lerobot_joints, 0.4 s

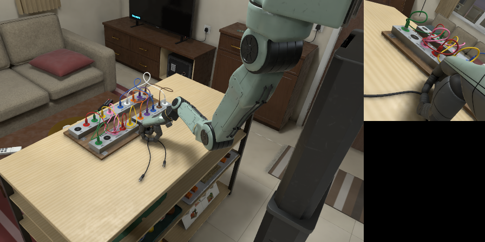R joints 33 16 66 38 -63 -58, 597 -176 3, 1 14 -99, 96 26 5, 0, tips 22 44 129, 25 62 131, 8 53 80, -13 50 72. Torso joints 774. Base. Camera -118 680 931, 43 -69 -58, -81 -58 9
{"j1.pos": 32.9, "j2.pos": 15.5, "j3.pos": 66.5, "j4.pos": 37.8, "j5.pos": -63.2, "j6.pos": -57.6, "grip.pos": 0, "thumb_x.pos": 22.2, "thumb_y.pos": 44.4, "thumb_z.pos": 128.6, "index_x.pos": 25.1, "index_y.pos": 61.9, "index_z.pos": 131.1, "middle_x.pos": 8.2, "middle_y.pos": 52.7, "middle_z.pos": 80.5, "ring_x.pos": -13.4, "ring_y.pos": 50.1, "ring_z.pos": 71.6, "t1.pos": 773.6, "forward.pos": 0.0, "left.pos": 0.0, "turn_left.pos": 0.0}

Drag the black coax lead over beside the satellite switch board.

{"j1.pos": 33.5, "j2.pos": 14.4, "j3.pos": 72.3, "j4.pos": 36.8, "j5.pos": -67.9, "j6.pos": -55.1, "grip.pos": 7, "thumb_x.pos": 22.2, "thumb_y.pos": 37.5, "thumb_z.pos": 128.6, "index_x.pos": 23.5, "index_y.pos": 75.6, "index_z.pos": 130.2, "middle_x.pos": 8.2, "middle_y.pos": 52.7, "middle_z.pos": 89.5, "ring_x.pos": -13.3, "ring_y.pos": 48.4, "ring_z.pos": 79.8, "t1.pos": 773.6, "forward.pos": -0.1, "left.pos": 0.0, "turn_left.pos": 0.0}
